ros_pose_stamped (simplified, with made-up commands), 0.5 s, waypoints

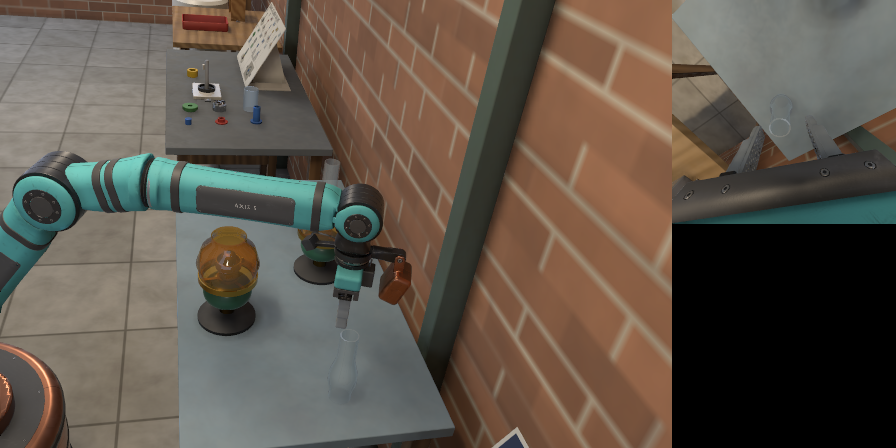R 910 -243 219, 0 0 -100, 30 95 0, 58. Camera 639 -1145 1001, 21 82 -53, 98 -17 12
pose: {position: {x: 0.9104, y: -0.2430, z: 0.2192}, orientation: {x: -0.151, y: -0.989, z: -0.001, w: 0.001}}
gripper: {position: 0.0576}

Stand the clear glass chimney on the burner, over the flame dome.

pose: {position: {x: 0.9272, y: -0.2619, z: 0.2044}, orientation: {x: -0.150, y: -0.989, z: -0.001, w: -0.001}}
